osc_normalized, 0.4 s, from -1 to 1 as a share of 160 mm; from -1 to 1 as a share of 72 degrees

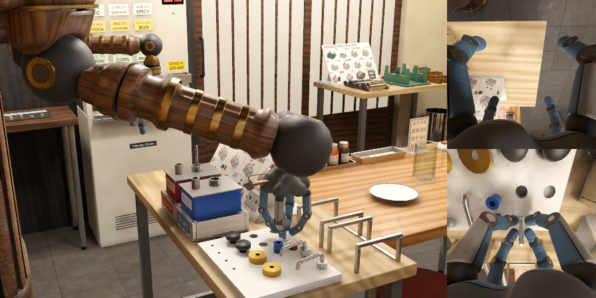R 636 -109 34, 0 0 -100, 71 71 0, 23, tips 0 -22 179, 22 0 178, 0 21 179, -22 0 179. L 498 570 194, 1 -1 -100, -70 71 -1, 176, tips 0 98 179, 97 0 179, 0 -98 179, -98 0 179. Base. Camera -26 -1191 639, 39 87 -29, 91 -42 -2

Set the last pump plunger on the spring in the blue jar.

[0.000, 0.000, 0.000, 0.000, 0.000, 0.000, 0.87, 0.000, 0.038, 0.000, -0.021, 0.000, -0.004, 0.000, -0.031, 0.001, 0.032, 0.000, 0.000, 0.000, 0.000, 0.000, 0.000, 0.000, 0.000, -0.80, 0.000, 0.000, 0.000, 0.000, 0.000, 0.000, 0.000, 0.000, 0.000, 0.000, 0.000, 0.000, 0.000, 0.000, 0.000]
